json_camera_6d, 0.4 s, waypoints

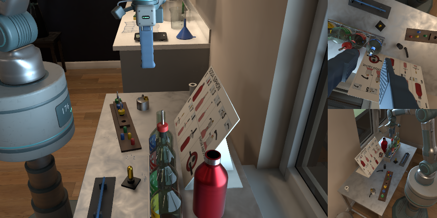R -46 -140 818, 1 87 49, -8 -49 87, 43. Base. Camera 707, -1 -87 -50
{"arm": {"position": [-0.046, -0.140, 0.818], "rotation": [-0.996, 0.052, -0.066, -0.083, -0.491, 0.867], "gripper": 0.043}, "base": [0.000, 0.000, 0.000]}

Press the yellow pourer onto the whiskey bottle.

{"arm": {"position": [-0.090, -0.177, 0.920], "rotation": [-0.992, 0.068, -0.102, -0.122, -0.496, 0.860], "gripper": 0.043}, "base": [0.000, 0.000, 0.000]}
